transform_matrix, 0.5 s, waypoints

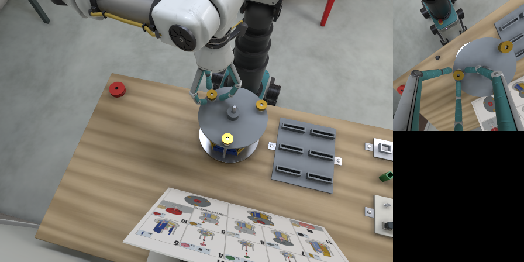R 429 -34 149, 0 0 -100, 83 55 0, 38, tips 0 -26 199, 22 12 199, -22 13 200. Camera 782 75 738, -37 -17 -91, -35 94 -3
matrix: -0.551 0.835 0.004 0.429 0.835 0.551 -0.003 -0.034 -0.004 0.002 -1.000 0.149; gripper: 0.038; thumb: 0.000 -0.026 0.199; index: 0.022 0.012 0.199; middle: -0.022 0.013 0.200

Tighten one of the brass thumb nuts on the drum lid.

matrix: -0.476 0.879 0.001 0.429 0.879 0.476 -0.002 -0.034 -0.002 0.000 -1.000 0.148; gripper: 0.027; thumb: 0.000 -0.020 0.199; index: 0.017 0.010 0.199; middle: -0.016 0.009 0.200
